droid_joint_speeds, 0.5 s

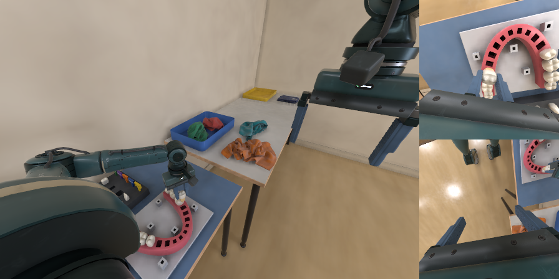R joints 125 11 -94 80 -56 98 -110, 417 6 493, 0 0 -100, 0 100 0, 110. L joints 28 73 -42 111 72 -84 98, 375 382 138, -1 0 -100, -92 39 0, 29. Torso joints 434. Base. Camera 103 52 645, 70 49 -52, 58 -82 0

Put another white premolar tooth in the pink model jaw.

[0.00, 0.00, 0.00, 0.00, 0.00, 0.00, 0.00, 0.00, -0.10, -0.08, -0.06, -0.09, -0.12, 0.14, -0.02, 0.77, 0.000, 0.000, 0.000, 0.000]
